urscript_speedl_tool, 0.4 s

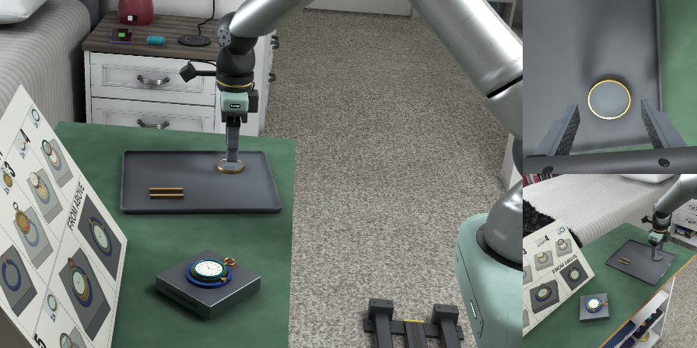R -15 659 1434, 0 100 0, -7 0 100, 65. Base. Camera 708, 3 45 90, 100 -6 0

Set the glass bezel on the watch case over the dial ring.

speedl(in_tool([-0.001, -0.002, 0.060, 0.00, 0.00, 0.00]), a=5)
rq_move(104)
set_base([0.000, 0.000, 0.000])
